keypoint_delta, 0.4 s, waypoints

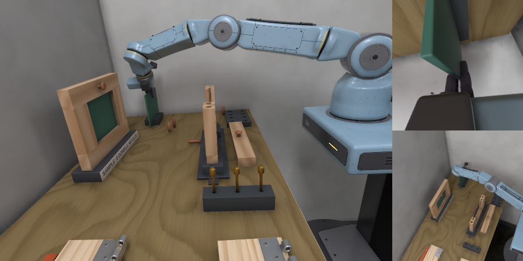R -212 206 971, 3 88 48, -100 0 6, 4. Base. Camera 328, -3 37 93, 100 9 0

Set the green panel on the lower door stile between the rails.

R507458489495501499504501499 B500500500
